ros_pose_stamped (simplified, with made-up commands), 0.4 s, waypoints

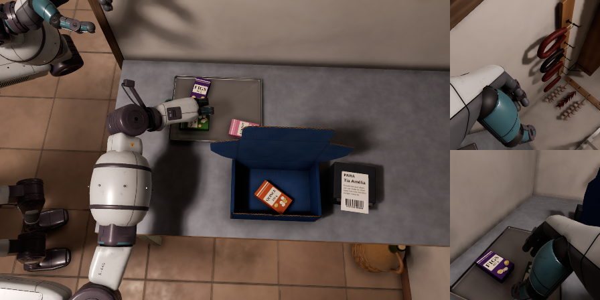R 842 132 78, 23 46 -86, 97 -20 15, 68, tips 21 13 153, 30 102 155, 6 102 155. L 682 181 464, 78 -63 -3, -62 -76 -21, 40, tips 21 -28 153, 30 -88 154, 6 -88 154. Base. Camera 833 -385 1044, 8 34 -94, 98 -21 1
right_pose: {position: {x: 0.8423, y: 0.1319, z: 0.0783}, orientation: {x: -0.734, y: -0.626, z: -0.244, w: 0.103}}
right_gripper: {position: 0.0681}
right_thumb: {thumb_x: 0.0214, thumb_y: 0.0134, thumb_z: 0.1535}
right_index: {index_x: 0.0298, index_y: 0.1019, index_z: 0.1547}
right_middle: {middle_x: 0.0055, middle_y: 0.1018, middle_z: 0.1548}
left_pose: {position: {x: 0.6823, y: 0.1807, z: 0.4644}, orientation: {x: 0.648, y: -0.310, z: 0.677, w: 0.160}}
left_gripper: {position: 0.0401}
left_thumb: {thumb_x: 0.0212, thumb_y: -0.0278, thumb_z: 0.1532}
left_index: {index_x: 0.0296, index_y: -0.0882, index_z: 0.1544}
left_middle: {middle_x: 0.0060, middle_y: -0.0885, middle_z: 0.1543}
base: {forward: 0.0000, left: 0.0000, turn_left: 0.000}

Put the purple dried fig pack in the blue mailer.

right_pose: {position: {x: 0.8827, y: 0.2182, z: 0.0641}, orientation: {x: -0.759, y: -0.560, z: -0.296, w: 0.150}}
right_gripper: {position: 0.0685}
right_thumb: {thumb_x: 0.0215, thumb_y: 0.0130, thumb_z: 0.1535}
right_index: {index_x: 0.0298, index_y: 0.1021, index_z: 0.1547}
right_middle: {middle_x: 0.0055, middle_y: 0.1019, middle_z: 0.1548}
left_pose: {position: {x: 0.6821, y: 0.1807, z: 0.4643}, orientation: {x: 0.648, y: -0.311, z: 0.677, w: 0.160}}
left_gripper: {position: 0.0399}
left_thumb: {thumb_x: 0.0212, thumb_y: -0.0276, thumb_z: 0.1532}
left_index: {index_x: 0.0296, index_y: -0.0886, index_z: 0.1546}
left_middle: {middle_x: 0.0061, middle_y: -0.0886, middle_z: 0.1542}
base: {forward: -0.0001, left: -0.0001, turn_left: 0.000}
